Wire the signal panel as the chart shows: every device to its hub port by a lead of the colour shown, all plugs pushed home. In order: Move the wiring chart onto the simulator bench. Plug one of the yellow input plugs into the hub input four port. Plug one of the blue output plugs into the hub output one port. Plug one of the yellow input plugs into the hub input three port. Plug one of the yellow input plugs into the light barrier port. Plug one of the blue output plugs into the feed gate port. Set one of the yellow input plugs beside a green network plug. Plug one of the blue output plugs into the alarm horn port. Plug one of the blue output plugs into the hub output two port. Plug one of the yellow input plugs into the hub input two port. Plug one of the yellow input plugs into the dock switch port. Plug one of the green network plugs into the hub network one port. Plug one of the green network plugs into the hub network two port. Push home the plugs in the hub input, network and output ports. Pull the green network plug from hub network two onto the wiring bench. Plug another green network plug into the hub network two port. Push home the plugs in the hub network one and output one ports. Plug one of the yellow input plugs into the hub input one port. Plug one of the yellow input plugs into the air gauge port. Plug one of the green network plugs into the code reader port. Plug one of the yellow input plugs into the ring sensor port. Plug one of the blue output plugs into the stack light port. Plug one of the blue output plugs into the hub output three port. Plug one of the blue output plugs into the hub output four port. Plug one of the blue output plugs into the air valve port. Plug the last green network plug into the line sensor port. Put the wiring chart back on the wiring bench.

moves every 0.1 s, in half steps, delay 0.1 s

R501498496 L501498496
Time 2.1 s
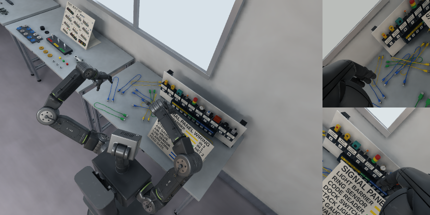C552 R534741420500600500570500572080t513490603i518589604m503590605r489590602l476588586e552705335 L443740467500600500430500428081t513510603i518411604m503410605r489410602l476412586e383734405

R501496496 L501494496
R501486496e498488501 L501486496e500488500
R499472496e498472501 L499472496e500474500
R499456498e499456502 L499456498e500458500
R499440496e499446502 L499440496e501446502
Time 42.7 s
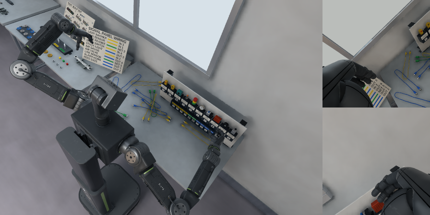C552 R606750406478526594597500523038t512513605i518567606m503561603r490563601l477566591e547754301 L412700506500600500433500425081t513510603i518411604m503410605r489410602l476412586e354694441

Rt500482498i496516497m502485467r502478460l505470467
Rm501495481r501491469l503482464
Rt500495499m501498492
Rm500500495l500500490
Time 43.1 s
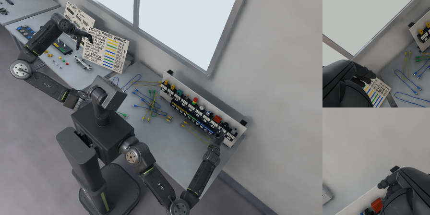C552 R606750406478526594597500523058t512492604i513588604m505537567r492534561l482532561e547754301 L412700506500600500433500425081t513510603i518411604m503410605r489410602l476412586e354694441

Rt500502500i500499500r500500498l500501497
R496522517494496500500t500509500i500494501
R489554545487488498500t500511496i500490498
R485576561483484496500t500514489i500485490
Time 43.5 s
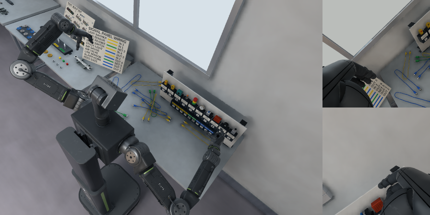C552 R606750406478526594597500523055t512493604i513587604m505537562r491534556l482533550e548754301 L412700506500600500433500425081t513510603i518411604m503410605r489410602l476412586e354694441

R486580563482482495500t500512488i500487487
R486574557483484493500t501511491i501490490
R488566550485486495500t501511496i501490496
R492560542486490493500t500503500i500499500
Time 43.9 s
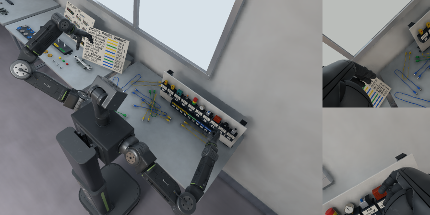C552 R604762415470534589595500532030t513510592i513569593m505537562r491534556l482533550e554747306 L412700506500600500434500425081t513510603i518411604m503410605r489410602l476412586e354694441

R494552535488492495500t500510497i501489497m500500499r500500498l500500498
R495548531489492494500t500502499i500496499m500500501r500500499l501500500
R494546532490492495500m500500501
R491546535489490496500t501499500i500500501r500500501l500500501
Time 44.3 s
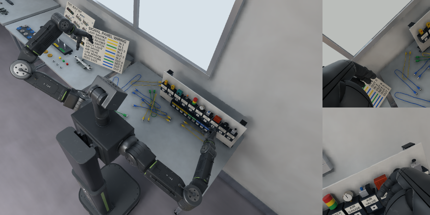C552 R602771421466541585593500537016t513519590i514559590m505537562r492534555l482533549e559744311 L412700506500600500433500425081t513510603i518411604m503410605r489410602l476412586e354694441

R490558546488488495500t501507498i502491497m500500498r500500499l500500499
R485578564482484492500t500501500i500501500m500499500r500500501l500499500
R482598580479480489500i499503501
R479610591478478487500m500500501r500500501l500500501e511592600
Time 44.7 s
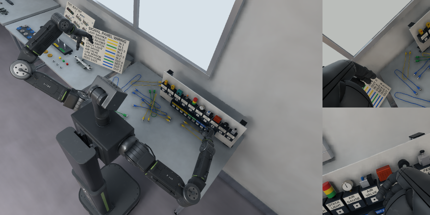C552 R601780428462547580590500543011t514522589i515555590m505537562r492534555l482533550e561755317 L412700506500600500433500425081t513510603i518411604m503410605r489410602l476412586e354694441

R477614595477476486500
R475616596475476484500
R477618595477476483500
R477618595477476483500
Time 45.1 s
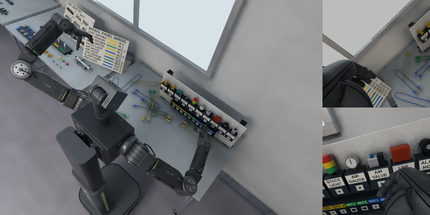C552 R598797441456558569585500553016t514519590i514560592m505537563r492534556l482533550e562768333 L412700506500600500434500425081t513510603i518411604m503410605r489410602l476412586e354694441

R476618593477476483500
R476618593479476482500
R477622586479478482500
R481628575480478480500
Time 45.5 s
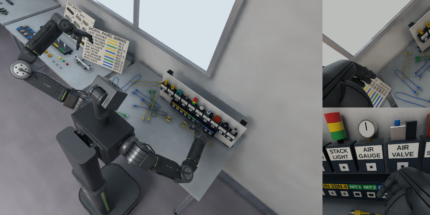C552 R595816455453569555577500564016t514519590i514560592m505537563r492534556l482533551e561777352 L412700506500600500434500425081t513510603i518411604m503410605r489410602l476412586e354694441

R487622554481480482500
R490608531484482482500
R493578514488488486500
R497548503
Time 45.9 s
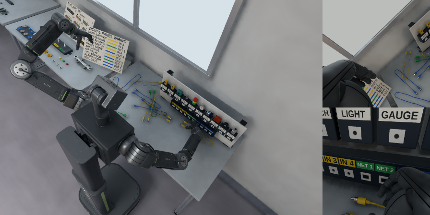C552 R592834465454578543569500573016t514519590i514560592m505537563r492534556l482533551e556781370 L412700506500600500434500425081t513510603i518411604m503410605r489410602l476412586e354694441

hold
hold
hold
hold
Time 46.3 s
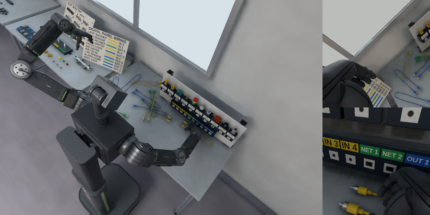C552 R592840466456581539566500575016t514519590i514560592m505537563r492534556l482533551e554782375 L412700506500600500434500425081t513510603i518411604m503410605r489410602l476412586e354694441

R497500500502498499500
R481500514503492497500
R463504530506484495500
R455510537508482493500
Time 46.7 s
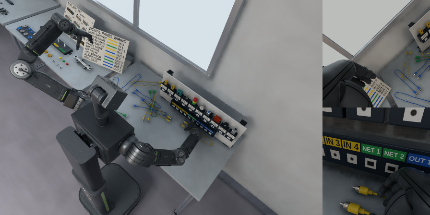C552 R591841467456581539565499576016t514519590i514560592m505537563r492534556l482533551e554782375 L412700506500600500434500425081t513510603i518411604m503410605r489410602l476412586e354694441

R458516534506484495500
R472520522
R482522513
R490524506503498500500
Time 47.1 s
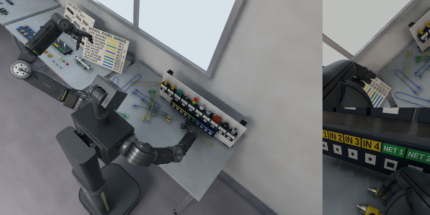C552 R585843472455581538559495581016t514519590i514560592m505537563r492534556l482533551e551783380 L412700506500600500433500425081t513510603i518411604m503410605r489410602l476412586e354694441

R494524502
R494520502
R494520500
hold
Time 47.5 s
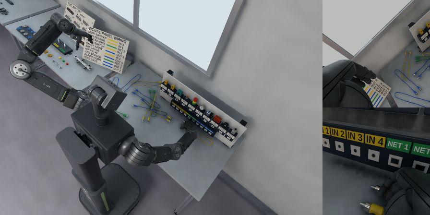C552 R585846473455581539559494581016t514519590i514559591m505537563r492534556l482533551e549783384 L412700506500600500433500425081t513510603i518411604m503410605r489410602l476412586e354694441

hold
Ri499502502
Ri499503502
hold
Ri498504503
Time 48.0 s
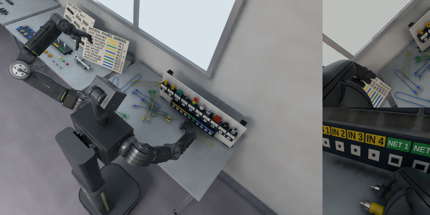C552 R585846473456581540559492580015t514519590i515558590m505537563r492534556l482533551e548783385 L411700505500600500433500425081t513510603i518411604m503410605r489410602l476412586e354694441

hold
R496512498i498504503
R496510498t501502500i499500502
R496508498t501505500i500497501
Ri500496500
Rt500504500i500496500
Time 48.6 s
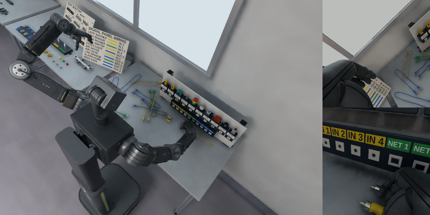C552 R585846473456581540559492580013t514521590i515558591m505537563r492534556l482533551e548783384 L412700506500600500434500425081t513510603i518411604m503410605r489410602l476412586e354694441

Ri500496501
Rt500502500i500497501
Rt500497500i501495500
Ri501495500
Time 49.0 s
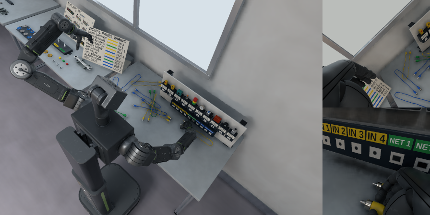C552 R584847473455581538559494581007t515524590i515552592m505537562r492534555l482533551e548783385 L412700506500600500434500425081t513510603i518411604m503410605r489410602l476412586e354694441

Ri500495500
Ri500495500
Ri500495500
Rt500501500i500499500
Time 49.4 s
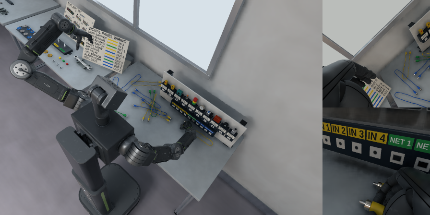C552 R584847473455581538558495581007t515521590i515546592m505537562r492534556l482533551e548783385 L412700506500600500434500425081t513510603i518411604m503410605r489410602l476412586e354694441

R499500496t500506498i501496497m500500499r500500499l500500499
Rt501510497i502492495m500500497r500500497l501500498
Rt501511496i502490494
Rt500511496i501489494m500500497l501500498
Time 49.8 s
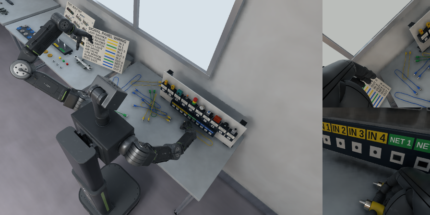C552 R584847473455581538558495581004t515524590i517545592m505537561r492534555l482533550e548783385 L412700506500600500434500425081t513510603i518411604m503410605r489410602l476412586e354694441

Rm500500497r500500498l501500498
Ri501488493r500500498
Rm500500497r500500498l500500498
Rt500507497i501491495r500500498l500500498
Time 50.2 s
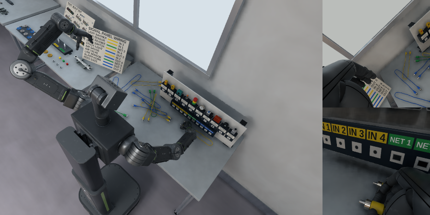C552 R584847473455581538558495581003t515525591i516546592m505537557r492534552l483533547e548783384 L412700506500600500434500425081t513510603i518411604m503410605r489410602l476412586e354694441

Rt500505498i500493497m500500498r500500498
Rt500506497i501492495m500500498r500500498l500500498
Rt501508496i502490494r500501498
Rt500509496i502489493m500501498l500501499
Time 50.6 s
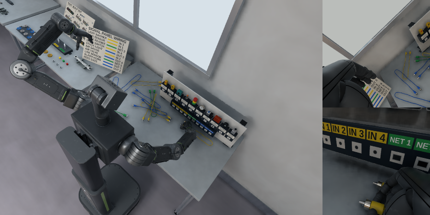C552 R584847473455581538559495581003t515525591i515546593m505537554r492533550l482533545e548783385 L412700506500600500433500425081t513510603i518411604m503410605r489410602l476412586e354694441

Rt500508497i501490495l500501499
Rt500505498i501492496r500501499
Rt500506497i499491495l500501499
Rt501508497i498490494
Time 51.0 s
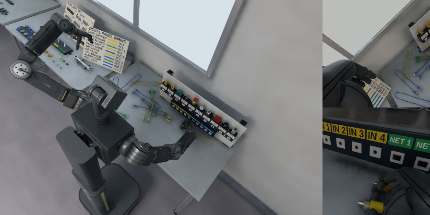C552 R584847473455581538559495581004t515525591i519546593m505538553r492535548l482534544e548783384 L412700506500600500433500425081t513510603i518411604m503410605r489410602l476412586e354694441

Rt501509496i503489493r499501499
R500496497i502489493
R500482497t500508497i502490494
R498460494t500506497i502491495
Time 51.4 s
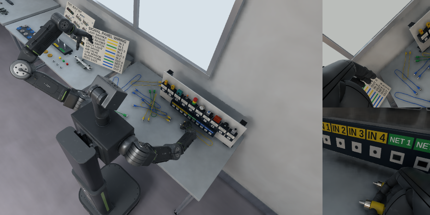C552 R584847473455581538558495581004t515525591i515546593m505538553r491536547l482535543e548783384 L412700506500600500433500425081t513510603i518411604m503410605r489410602l476412586e354694441

R492426485500500503500e539496426
R485400474501502507500t502507497e549488401
R474392462504504520500t502508496i499489493e548484397
R466396452506506534500t502509495i499488492
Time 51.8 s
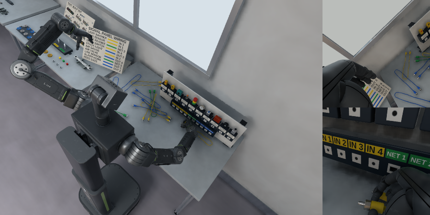C552 R584839472455581538559495581004t514525591i518546593m505538553r491536547l482535543e553783376 L412700506500600500433500425081t513510603i518411604m503410605r489410602l476412586e354694441

R465402448510508545500t502511495i500487492
R465406445512508550500t502512495i500486491
R467406444515508553500t503513494i502485490
R467408444515506553500i503486490
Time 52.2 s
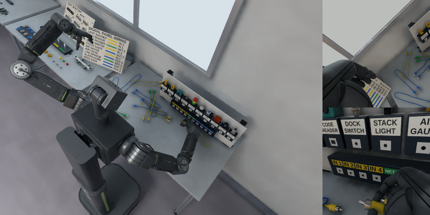C552 R579823465443569543563503578003t515525591i516546593m505538553r491536547l482535543e558781361 L412700506500600500433500425081t513510603i518411604m503410605r489410602l476412586e354694441

R467408444518504554500
R467406447518502554500t501513494
R469404450521502554500
R474402456521500551500
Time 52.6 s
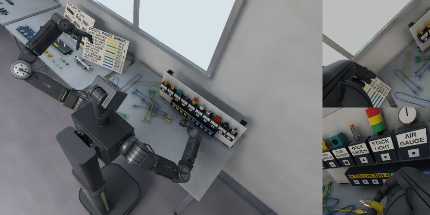C552 R573809457428548551563514576003t516525591i515545593m505538553r491536547l482535543e558780349 L412700506500600500433500425081t513510603i518411604m503410605r489410602l476412586e354694441

R478398463520500541500
R483396472519498531500e505484463
R488392481518498524500
R494390487519498518500
